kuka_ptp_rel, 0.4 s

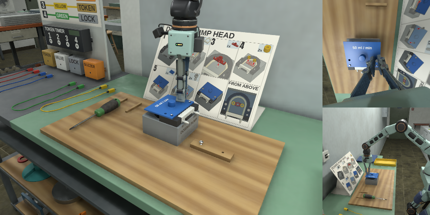R joints 4 46 -4 81 4 53 65, 610 -66 917, 0 0 -100, 96 28 0, 10. Torso joints 377. Base. Camera 65 -375 1191, 73 51 -45, 57 -82 0

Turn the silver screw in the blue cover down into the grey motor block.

PTP_REL {A1 -7.14, A2 1.95, A3 -11.73, A4 -1.74, A5 10.67, A6 1.77, A7 43.18}
GRIP(0.3)
